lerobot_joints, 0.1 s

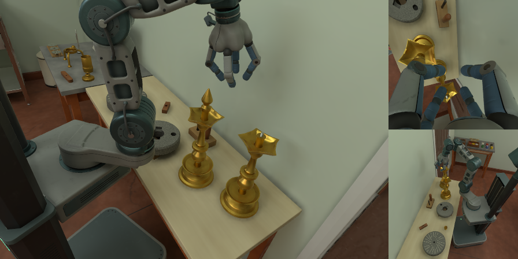R joints 63 -12 -16 92 -59 83 79, 378 -305 413, 27 -17 -95, 30 -92 25, 49, tips 0 -34 157, 34 0 157, 0 34 157, -33 0 157. Torso joints 571. Base. Camera -230 -562 698, 68 41 -61, 58 -81 10
{"j1.pos": 63.0, "j2.pos": -12.0, "j3.pos": -15.9, "j4.pos": 91.8, "j5.pos": -59.1, "j6.pos": 83.3, "j7.pos": 79.1, "grip.pos": 31, "thumb_x.pos": 0.0, "thumb_y.pos": -34.4, "thumb_z.pos": 157.4, "index_x.pos": 34.1, "index_y.pos": 0.0, "index_z.pos": 157.4, "middle_x.pos": 0.0, "middle_y.pos": 33.7, "middle_z.pos": 157.2, "ring_x.pos": -33.4, "ring_y.pos": 0.0, "ring_z.pos": 156.9, "t1.pos": 571.3, "forward.pos": 0.0, "left.pos": 0.0, "turn_left.pos": 0.0}

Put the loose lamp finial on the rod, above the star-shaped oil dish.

{"j1.pos": 67.8, "j2.pos": -30.0, "j3.pos": -14.6, "j4.pos": 89.0, "j5.pos": -61.6, "j6.pos": 85.1, "j7.pos": 87.9, "grip.pos": 31, "thumb_x.pos": 0.0, "thumb_y.pos": -33.8, "thumb_z.pos": 156.6, "index_x.pos": 33.4, "index_y.pos": 0.0, "index_z.pos": 156.6, "middle_x.pos": 0.0, "middle_y.pos": 34.2, "middle_z.pos": 157.1, "ring_x.pos": -33.5, "ring_y.pos": 0.0, "ring_z.pos": 157.0, "t1.pos": 571.3, "forward.pos": 0.0, "left.pos": 0.0, "turn_left.pos": 0.0}
